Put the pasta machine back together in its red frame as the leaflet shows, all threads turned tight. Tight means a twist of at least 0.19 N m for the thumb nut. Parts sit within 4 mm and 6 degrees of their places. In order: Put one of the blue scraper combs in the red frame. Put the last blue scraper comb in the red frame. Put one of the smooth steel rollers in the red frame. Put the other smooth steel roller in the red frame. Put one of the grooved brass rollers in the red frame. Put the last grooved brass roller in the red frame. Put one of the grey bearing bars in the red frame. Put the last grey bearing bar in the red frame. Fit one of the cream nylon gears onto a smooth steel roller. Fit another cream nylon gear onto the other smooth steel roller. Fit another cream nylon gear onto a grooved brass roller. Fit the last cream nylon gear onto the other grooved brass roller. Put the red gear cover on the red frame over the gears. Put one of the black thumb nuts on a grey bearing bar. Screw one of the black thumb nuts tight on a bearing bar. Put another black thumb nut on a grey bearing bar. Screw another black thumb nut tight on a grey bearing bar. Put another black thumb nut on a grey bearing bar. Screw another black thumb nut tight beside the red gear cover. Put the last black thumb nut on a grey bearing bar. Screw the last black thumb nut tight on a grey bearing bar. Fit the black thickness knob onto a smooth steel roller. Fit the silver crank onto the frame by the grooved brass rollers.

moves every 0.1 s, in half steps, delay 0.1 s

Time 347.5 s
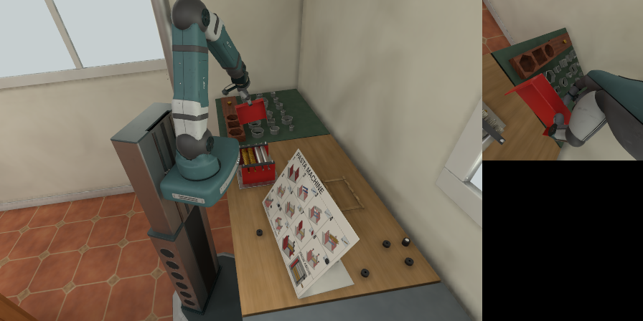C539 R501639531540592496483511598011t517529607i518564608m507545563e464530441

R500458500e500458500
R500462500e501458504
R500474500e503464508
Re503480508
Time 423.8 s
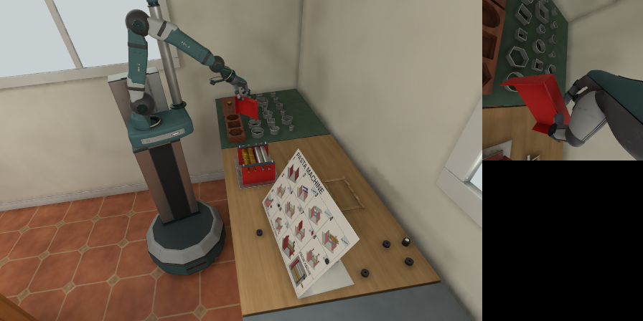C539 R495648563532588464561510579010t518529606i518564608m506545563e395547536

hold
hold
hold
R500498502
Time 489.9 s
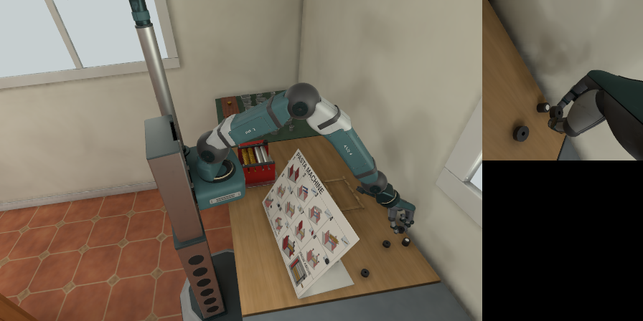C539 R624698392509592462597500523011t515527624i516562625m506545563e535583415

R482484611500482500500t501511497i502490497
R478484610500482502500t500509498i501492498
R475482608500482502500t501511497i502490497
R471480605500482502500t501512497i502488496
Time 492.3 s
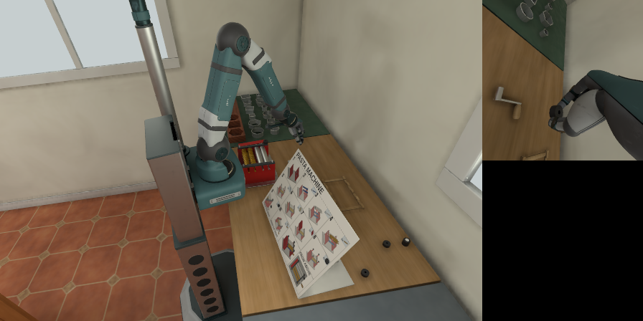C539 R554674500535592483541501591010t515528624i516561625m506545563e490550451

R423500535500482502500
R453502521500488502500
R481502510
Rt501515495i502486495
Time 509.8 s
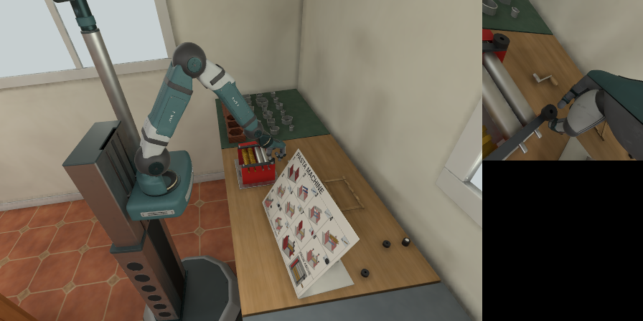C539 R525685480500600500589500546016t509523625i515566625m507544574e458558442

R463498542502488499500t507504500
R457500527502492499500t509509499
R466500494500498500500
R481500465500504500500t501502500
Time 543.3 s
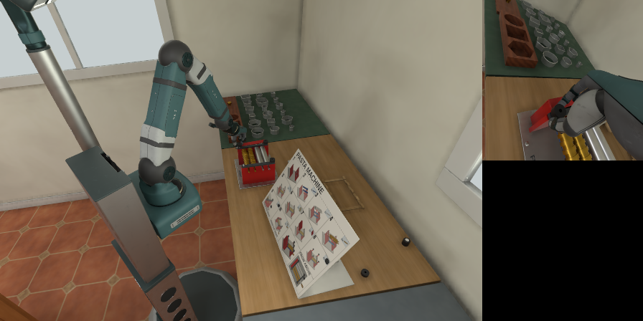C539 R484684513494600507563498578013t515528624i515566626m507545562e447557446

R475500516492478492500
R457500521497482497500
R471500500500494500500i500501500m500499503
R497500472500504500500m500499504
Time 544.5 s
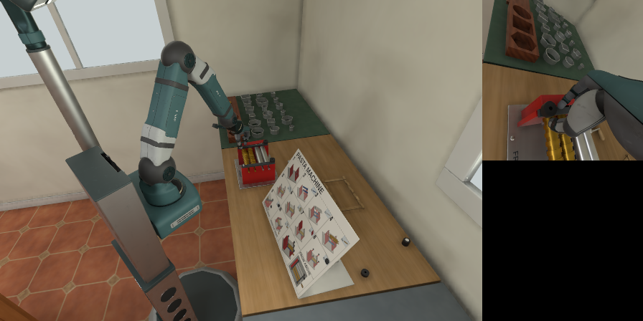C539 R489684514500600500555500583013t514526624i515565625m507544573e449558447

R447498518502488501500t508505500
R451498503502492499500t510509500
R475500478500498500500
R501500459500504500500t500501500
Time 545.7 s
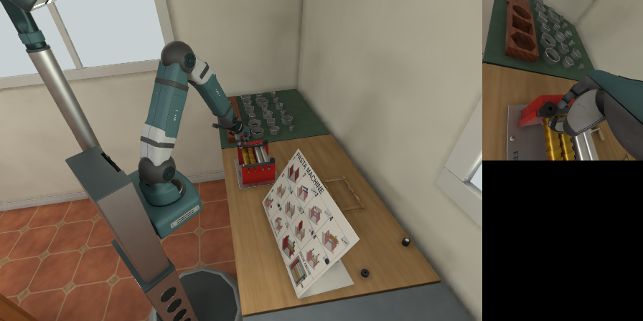C539 R489684514500600500555500583013t514527624i515565625m507544574e449558447

R445500518500488500500t508504500
R451500503502492499500t510509499
R475500477502498501500t505507499
R501498459500506500500t500502500
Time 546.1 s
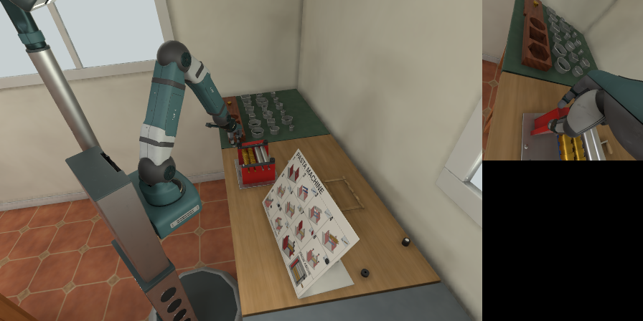C539 R479684517500600500548500587014t515526624i515566625m507544574e446558448

R526498460499512502500t499499500
R544500469500514500500
R558502479498512499500t499499500
R555502491500510500500i499491498
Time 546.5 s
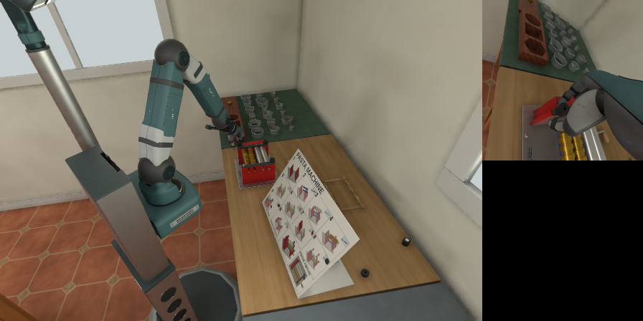C539 R483684511500600500554500584016t516528624i516574627m507544574e446556445

R528500518500502500500i500494499
R499500539498496499500i500499500
R474500542500490500500
R455500533500486500500
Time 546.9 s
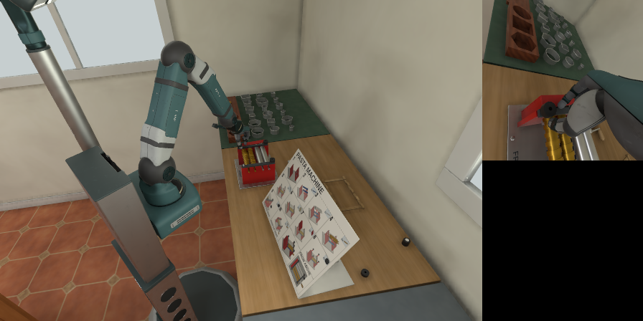C539 R489684514500600499556501583013t514526624i515565625m507544574e449558447

R447500518501488498500t507505500
R451500503502492499500t510509500
R475500478500498500500t505507499
R501498459500506500500t501502500
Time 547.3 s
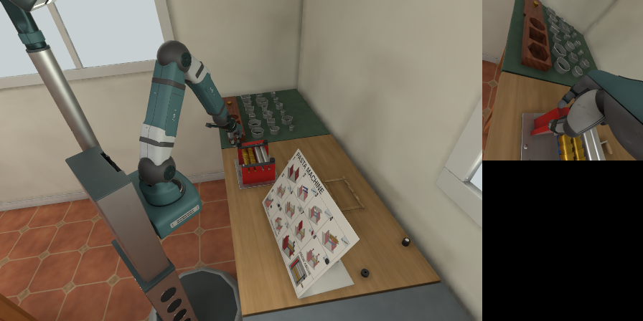C539 R480684517501600500548500587013t515526625i515566625m507544574e446558448

R526500458500512500500t499499500
R545500467500514500500
R556502478498514501500t499499500
R554502492499510502500i499490498
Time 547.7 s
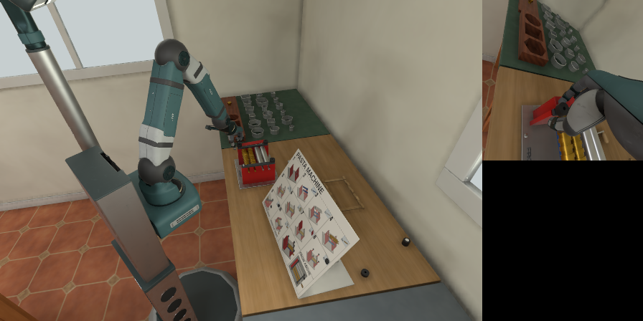C539 R483684511501600500554499584016t516528624i516574627m507544574e446556445

R529500521500502500500i500494499
R501500540500494500500i500499500
R472500540500488500500
R453498533500486500500
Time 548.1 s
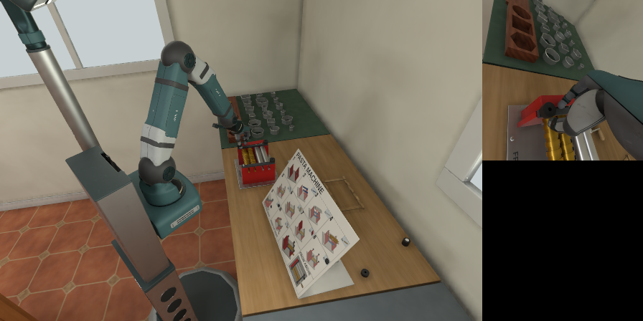C539 R489684514500600500556500583013t514527624i515565625m507544574e449558447

R447498518500488500500
R451500503502492499500t509509500
R475500478502498501500t505507499
R501500459500506500500t501502500
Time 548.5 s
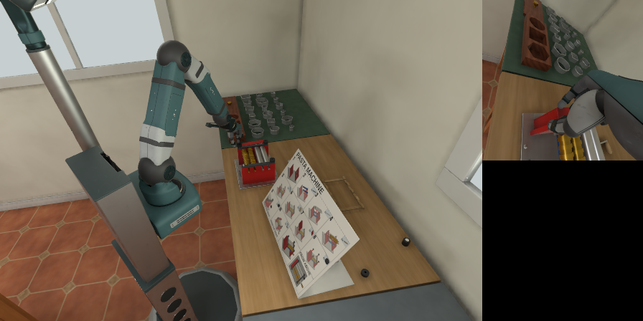C539 R480684517500600500548500587013t515526625i515566625m507544574e446558448

R526500458500510500500t499499500
R544500469500514500500
R556502478498514501500
R555502491499510502500i499491498
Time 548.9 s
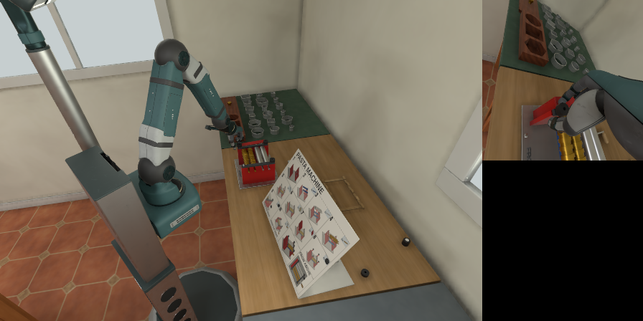C539 R483684511501600500553499585016t516528624i516574627m507544574e446556445

R530500519500502500500i500494499
R501500540500494500500i500499500
R474500542500488500500
R453500533500486500500i500501500
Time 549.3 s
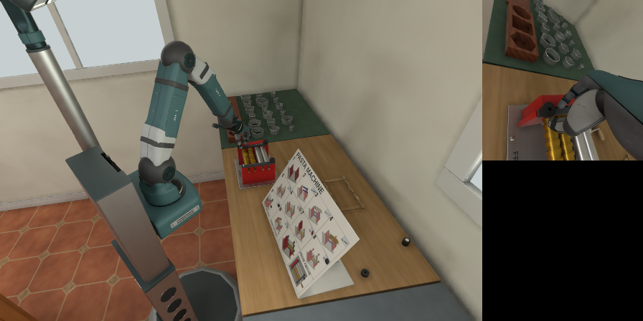C539 R489684514500600500556500583013t514526625i515565625m507544574e449558447

R447500518502488501500t507505500
R451500505502492501500t510510499
R470500496t505507499
R489498495500498500500t501501500
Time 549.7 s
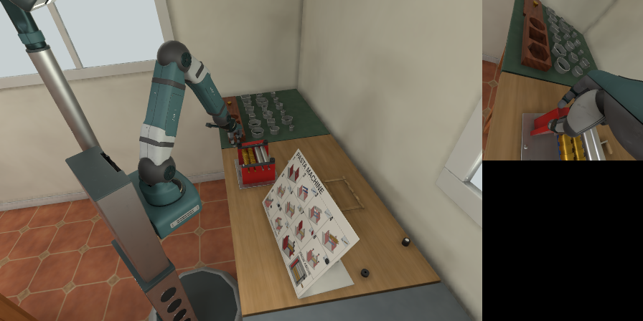C539 R479684517500600500548500588012t516528624i515566625m507544574e445557448

Rt499499500
Rt498499500
hold
hold
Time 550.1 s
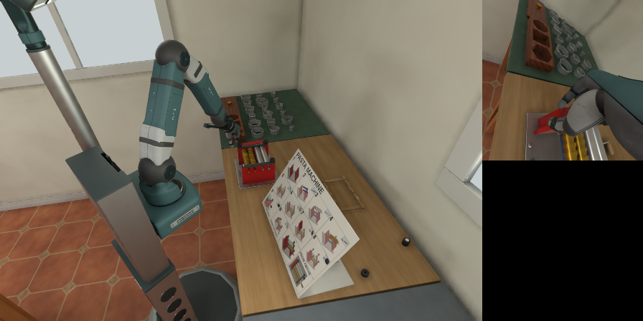C539 R478684517500600500548500588012t516528624i515566625m507544574e445557448

R505500481500504500500
R512500464500508500500t500499500
R529500456500512500500
R547500465500514500500
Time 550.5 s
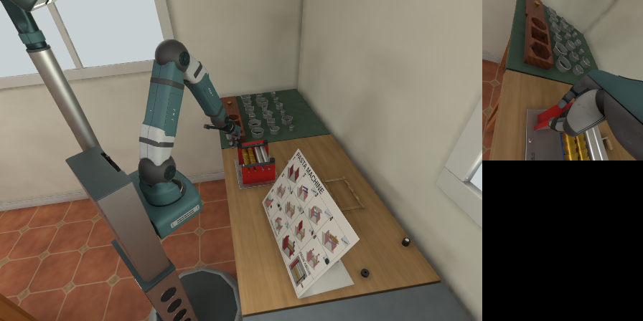C539 R479684513500600500550500587012t515528624i515566625m507544574e445557447

R558502479498512499500
R554502492500510500500i499490499
R528500518500502500500i500494499
R499500539500494500500i500499500
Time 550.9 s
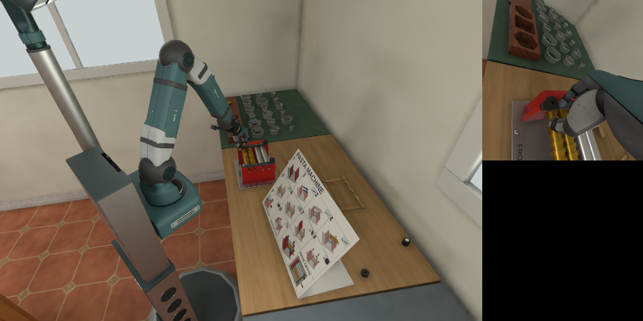C539 R489684510500600500557500582013t515527624i515567625m507544574e449557446

R474500541500490500500
R455498533500486500500t501501500
R447498518500488500500t507505500
R451500503502492501500t509510500
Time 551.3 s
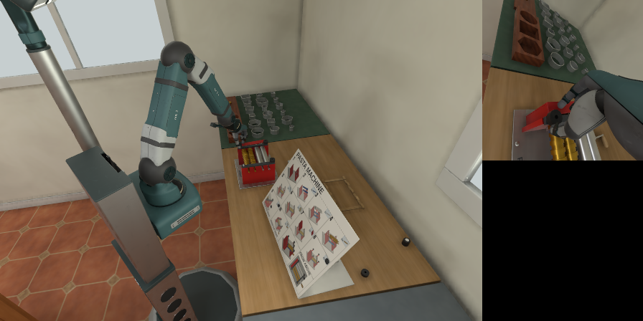C539 R485684516500600499551501586020t508520625i515566625m507544574e448558449

R475500477502498501500
R501500459500504500500t501501500
R526500458500510500500t499499500
R544500469500514500500
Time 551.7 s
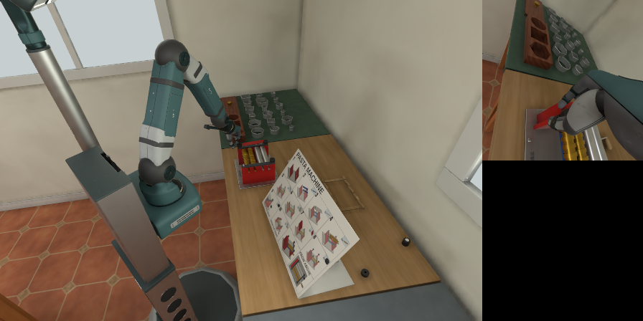C539 R479684513500600500550500587011t517529625i515566625m507544574e445556446

R556502478499514502500
R554502492499510502500i499490498
R530500519500502500500
R501500540498494499500i500499500
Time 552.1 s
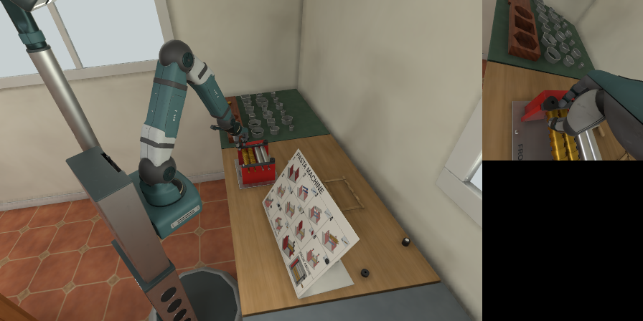C539 R489684510500600500557500582013t516528625i515567625m507544574e449557445

R474500541500490500500
R453498533502486501500
R447498518502488499500
R451500503500492500500t509509499
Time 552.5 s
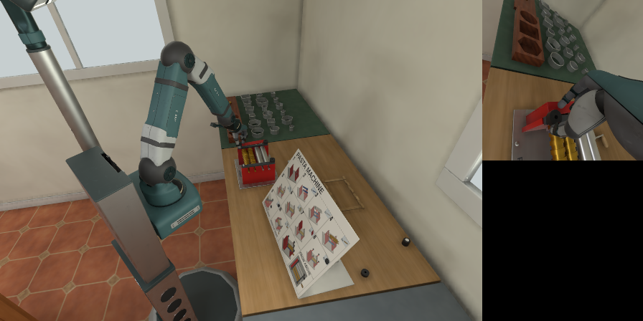C539 R485684516500600499552501586020t508520625i515566625m507544574e448558449

R475502478500498500500
R501500459500504500500t501502500
R526498458500512500500t499500500
R545500467500514500500t499499500
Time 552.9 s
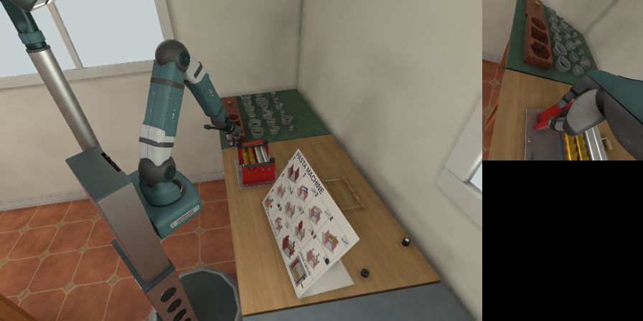C539 R479684513500600500549500587011t516528624i515566625m507544574e445557447

R558502479500514500500t499499500
R554502492499510502500i499490498
R529500521500502500500i500494499
R501500540498494499500i500499500
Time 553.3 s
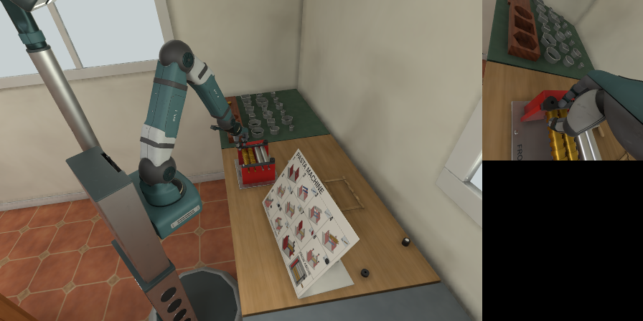C539 R489684510500600500557500582013t515527624i515567625m507544574e449557446

R472500540500490500500
R454498531500488500500i500501500
R447498518500488500500t507505500
R451500503501492498500t510509500
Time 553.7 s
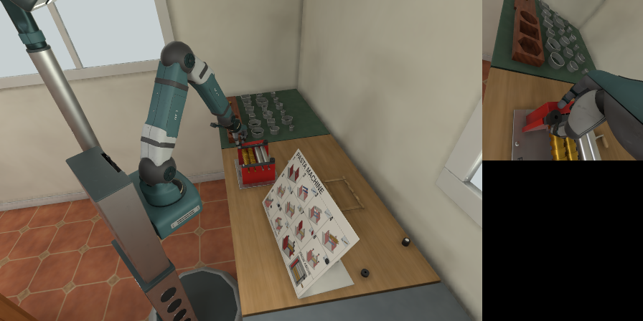C539 R485684516500600499552501586019t508520625i515566625m507544574e448558449

R475500478502498501500
R501498459502506501500t501501500
R526500458500512500500t499499500
R545502467500514500500t498499500
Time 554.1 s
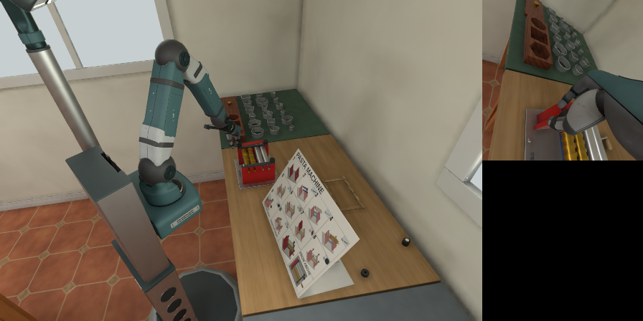C539 R480684512500600501551499586013t517528625i516568626m507544574e445556446

R556502478498512501500
R559502490498510501500i498491499
R532500517500502500500i500493499
R501500540501496498500i500498500
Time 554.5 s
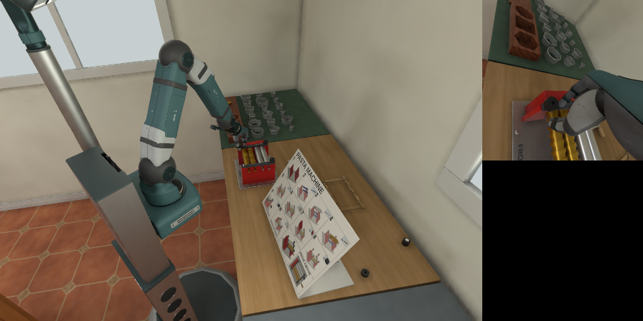C539 R489684509500600500557500582013t515528625i515567625m507544574e449557446

R472500542500490500500i500501500
R454498531500486500500
R445498518500488500500t509503500
R448498502500492500500t515505501
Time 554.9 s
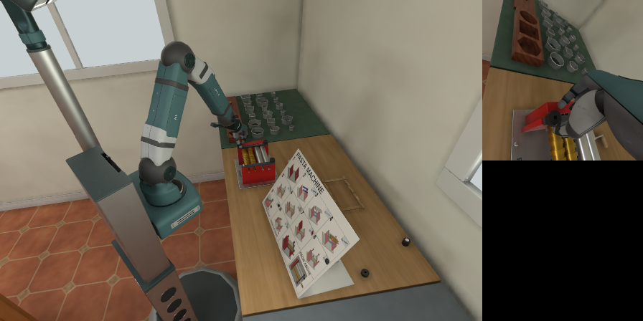C539 R486684516500600499551500586016t501524623i515566625m507544574e448558449

R468498481502498501500t518508500
R501500461502506501500t505503500
R531500457500512500500t500499500
R547500467500514500500t498499500
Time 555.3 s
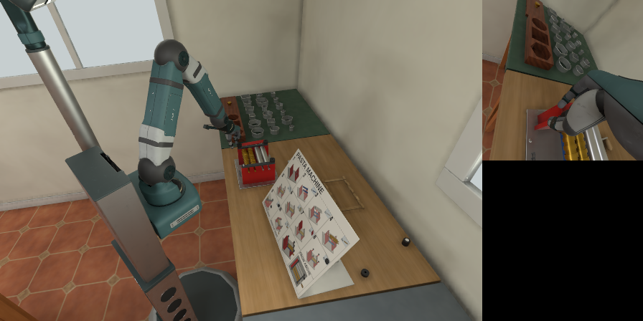C539 R480684512500600500551500586012t518528624i516568626m507544574e445556446

R558502479498514499500t498499500i499497499
R564502487499512502500i497493499
R541502510499504502500i498492499
R502500538500496500500i499498500
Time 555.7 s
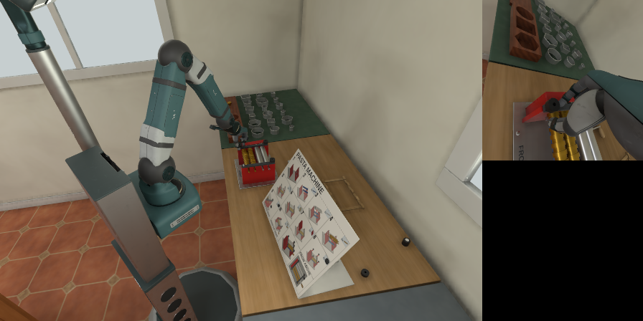C539 R489684510500600500557500582013t516527624i516568626m507544574e449557445

R469500543499488498500
R455498533500486500500i500501500
R450498517502488501500t509504500
R448500502502492501500t515507501
